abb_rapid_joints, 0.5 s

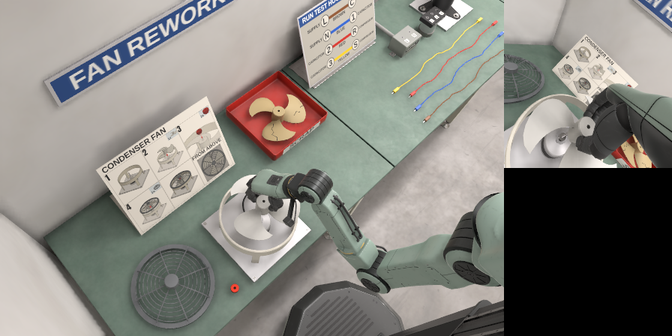R joints -14 7 129 1 -100 -2, 534 135 207, 0 -1 -100, 96 28 0, 39, tips 20 27 148, 27 86 150, 5 85 150, -16 79 146. Torso joints 771. Base. Camera 204 535 1406, 33 -33 -89, -64 -77 5
MoveAbsJ [-13.6,7.3,129.4,1.4,-99.9,-2.3], vmax, fine, tool0;
g_MoveTo 38.7;
Set_thumb [19.8,27.4,148.3];
Set_index [27.3,85.8,150.3];
Set_middle [5.4,84.7,150.0];
Set_ring [-15.8,78.8,145.7];
Set_torso [770.9];
Set_base [0.0,0.0,0.0];

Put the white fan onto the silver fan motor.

MoveAbsJ [-15.0,7.8,128.8,1.5,-99.7,-1.7], vmax, fine, tool0;
g_MoveTo 23.9;
Set_thumb [22.0,56.5,140.0];
Set_index [26.4,65.8,145.2];
Set_middle [6.0,75.3,147.2];
Set_ring [-15.9,78.8,145.7];
Set_base [0.1,0.0,0.0];
